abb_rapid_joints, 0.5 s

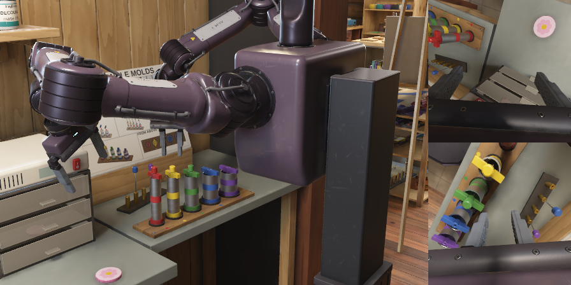R joints 124 13 -126 99 -58 28 -131, 480 -56 184, 1 -2 -100, 83 56 0, 34. L joints 141 75 -134 113 -74 32 137, 423 289 239, 2 -41 -91, -13 90 -41, 110. Torso joints 808. Base. Camera -532 1008 654, 60 -75 -29, -78 -63 -1
T_ROB_R: MoveAbsJ [124.1,13.1,-126.4,99.0,-58.5,27.7,-131.4], vmax, fine, tool0;
T_ROB_R: g_MoveTo 34.5;
T_ROB_L: MoveAbsJ [140.6,74.8,-133.5,112.6,-74.4,32.1,136.8], vmax, fine, tool0;
T_ROB_L: g_MoveTo 110.0;
Set_torso [808.0];
Set_base [0.0,0.0,0.0];

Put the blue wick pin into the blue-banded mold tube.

T_ROB_R: MoveAbsJ [115.8,-2.7,-133.6,67.5,-56.5,39.8,-146.1], vmax, fine, tool0;
T_ROB_L: MoveAbsJ [140.7,75.0,-133.5,112.8,-74.5,32.1,137.0], vmax, fine, tool0;
Set_base [0.1,0.1,0.0];
